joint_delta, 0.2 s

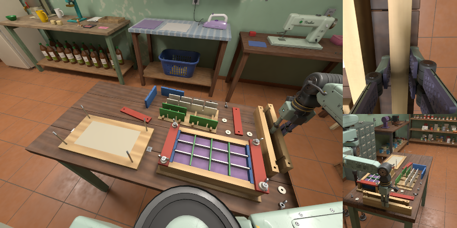R joints 77 105 -98 83 -74 84 4, 698 -340 53, 0 0 -100, 0 -100 0, 21. Torso joints 618. Base. Camera 232 21 547, 65 18 -74, 27 -96 0

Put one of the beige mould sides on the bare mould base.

R500505504498504505499490 B500500500
